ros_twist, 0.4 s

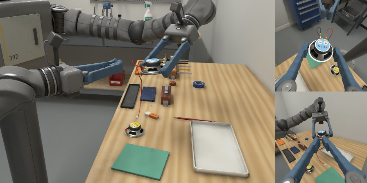R 532 -81 316, 43 90 1, 90 -43 9, 6. L 593 38 287, -29 -73 -61, -90 43 -8, 75. Camera 863 -628 516, -40 83 -39, 90 44 1

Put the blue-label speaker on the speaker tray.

right_twist: {linear: {x: 0.041, y: 0.064, z: 0.040}, angular: {x: -0.53, y: 0.23, z: -0.10}}
right_gripper: {position: 0.043}
left_twist: {linear: {x: 0.002, y: -0.025, z: 0.013}, angular: {x: 0.53, y: -0.28, z: 0.00}}
left_gripper: {position: 0.066}
